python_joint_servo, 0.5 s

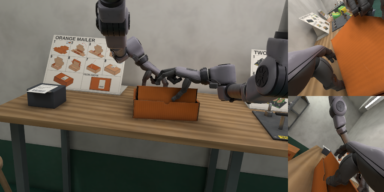R joints -7 -2 80 -100 71 77, 377 5 121, 18 62 -76, 21 73 65, 72, tips 15 4 124, 24 91 125, 5 90 125, -11 40 66, -27 37 59. L joints 41 -3 27 -143 73 83, 549 35 66, -8 0 -100, -4 100 0, 72, tips 15 -3 124, 24 -90 125, 5 -90 125, -11 -40 66, -27 -37 59. Torso joints 602. Base. Camera -531 155 371, 95 -7 -29, -5 -100 6
right.servo_j([-0.117, -0.041, 1.401, -1.753, 1.238, 1.345])
right.gripper.move(0.072)
right.move_thumb(0.015, 0.004, 0.124)
right.move_index(0.024, 0.091, 0.125)
right.move_middle(0.005, 0.090, 0.125)
right.move_ring(-0.011, 0.040, 0.066)
right.move_little(-0.027, 0.037, 0.059)
left.servo_j([0.717, -0.053, 0.471, -2.500, 1.281, 1.457])
left.gripper.move(0.072)
left.move_thumb(0.015, -0.003, 0.124)
left.move_index(0.024, -0.090, 0.125)
left.move_middle(0.005, -0.090, 0.125)
left.move_ring(-0.011, -0.040, 0.066)
left.move_little(-0.027, -0.037, 0.059)
torso.move(0.602)
base.move(0.000, 0.000, 0.000)

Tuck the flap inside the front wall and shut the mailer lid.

right.servo_j([-0.142, -0.038, 1.503, -1.944, 1.172, 1.740])
right.gripper.move(0.073)
right.move_thumb(0.015, 0.003, 0.124)
right.move_index(0.025, 0.091, 0.125)
right.move_middle(0.005, 0.091, 0.125)
left.servo_j([0.714, -0.053, 0.476, -2.501, 1.285, 1.456])
left.gripper.move(0.073)
left.move_index(0.024, -0.090, 0.126)
left.move_little(-0.027, -0.037, 0.060)
